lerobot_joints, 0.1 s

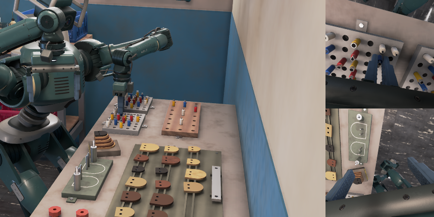R joints 151 60 -122 86 -63 114 -112, 397 -398 247, 0 0 -100, -71 -71 0, 110. L joints 111 34 -95 129 109 -84 -63, 297 84 44, -1 0 -100, -38 92 0, 10. Torso joints 256. Base. Camera 1211 -1290 640, -44 83 -33, 88 48 4
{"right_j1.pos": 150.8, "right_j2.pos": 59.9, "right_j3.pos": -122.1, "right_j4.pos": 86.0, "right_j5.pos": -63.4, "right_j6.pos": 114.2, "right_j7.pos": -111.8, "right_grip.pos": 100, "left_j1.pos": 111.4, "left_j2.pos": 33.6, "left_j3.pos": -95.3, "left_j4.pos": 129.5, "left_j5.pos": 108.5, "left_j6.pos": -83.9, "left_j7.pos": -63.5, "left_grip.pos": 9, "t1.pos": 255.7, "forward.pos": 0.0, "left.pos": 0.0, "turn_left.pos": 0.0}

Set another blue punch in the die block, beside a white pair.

{"right_j1.pos": 150.8, "right_j2.pos": 59.9, "right_j3.pos": -122.1, "right_j4.pos": 86.0, "right_j5.pos": -63.4, "right_j6.pos": 114.2, "right_j7.pos": -111.8, "right_grip.pos": 100, "left_j1.pos": 111.4, "left_j2.pos": 33.6, "left_j3.pos": -95.3, "left_j4.pos": 129.5, "left_j5.pos": 108.6, "left_j6.pos": -83.9, "left_j7.pos": -63.5, "left_grip.pos": 22, "t1.pos": 255.7, "forward.pos": -0.2, "left.pos": 0.0, "turn_left.pos": 0.0}
